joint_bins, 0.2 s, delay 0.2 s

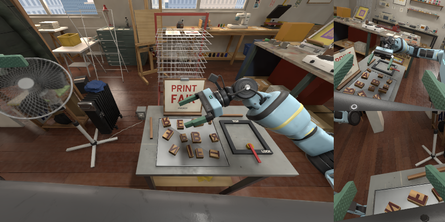R joints 72 41 -55 106 -63 62 -47, 426 -47 233, -15 89 -44, 99 14 -5, 110. L joints 38 46 41 132 -53 83 -7, 275 291 456, 36 -93 -7, -93 -36 -1, 110. Torso joints 495. Base. Camera 124 5 542, 71 4 -71, 6 -100 0

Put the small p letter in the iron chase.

144 127 101 122 127 124 121 255 128 128 128 128 128 128 128 255 128 128 128 128
